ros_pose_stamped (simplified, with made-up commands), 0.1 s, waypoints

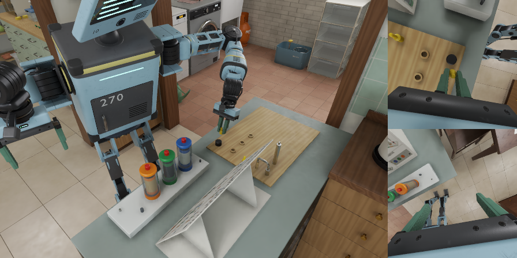R 391 -331 1184, 0 0 -100, 0 -100 0, 110. L 314 352 889, 9 -28 -96, -96 -29 0, 17. Base. Camera 1023 -263 1650, -65 42 -63, 56 83 -2
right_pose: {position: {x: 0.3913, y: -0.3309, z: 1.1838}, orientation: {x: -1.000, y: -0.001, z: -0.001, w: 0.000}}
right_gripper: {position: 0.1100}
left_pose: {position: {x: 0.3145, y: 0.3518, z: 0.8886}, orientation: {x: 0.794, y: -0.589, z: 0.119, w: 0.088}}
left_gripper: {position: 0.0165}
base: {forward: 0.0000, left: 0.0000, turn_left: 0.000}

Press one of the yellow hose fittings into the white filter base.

right_pose: {position: {x: 0.3914, y: -0.3310, z: 1.1835}, orientation: {x: -1.000, y: 0.000, z: 0.000, w: 0.000}}
left_pose: {position: {x: 0.3232, y: 0.2754, z: 0.8935}, orientation: {x: 0.748, y: -0.647, z: 0.109, w: 0.097}}
left_gripper: {position: 0.0074}
base: {forward: -0.0001, left: 0.0000, turn_left: 0.000}
